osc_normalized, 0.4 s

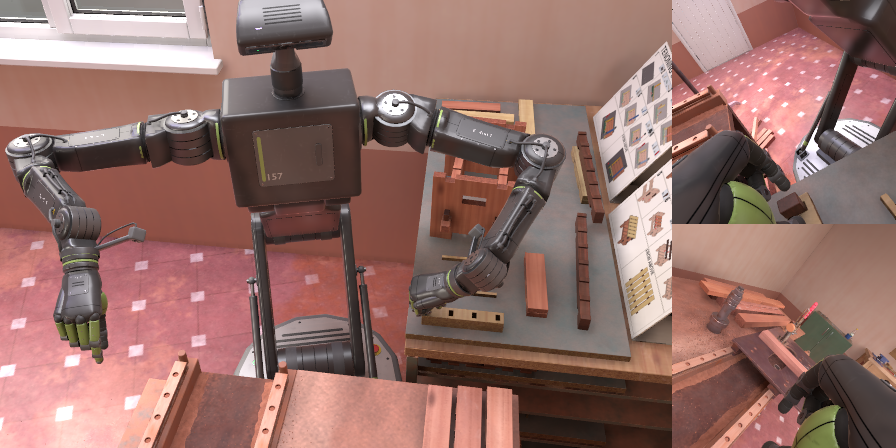R 492 -368 1041, 34 2 -94, 94 6 34, 17, tips 15 25 125, 15 69 126, 7 44 75, -10 40 66, -22 39 59. L 301 255 858, -27 8 -96, 30 96 0, 15, tips 15 -26 124, 15 -67 125, 6 -43 74, -10 -40 66, -22 -39 60. Base. Camera 1307 0 1972, -76 5 -65, 10 99 -4

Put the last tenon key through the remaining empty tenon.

[0.000, 0.000, 0.000, 0.000, 0.000, 0.000, 0.65, 0.000, 0.000, 0.000, 0.000, 0.000, 0.000, 0.000, 0.000, 0.000, 0.000, 0.000, 0.000, 0.000, 0.000, 0.000, 0.001, -0.005, -0.016, 0.000, 0.000, 0.000, 0.69, 0.000, 0.000, 0.000, 0.000, 0.000, 0.000, 0.000, 0.000, 0.000, 0.000, 0.000, 0.000, 0.000, 0.000, 0.000, 0.000, 0.000, 0.000]
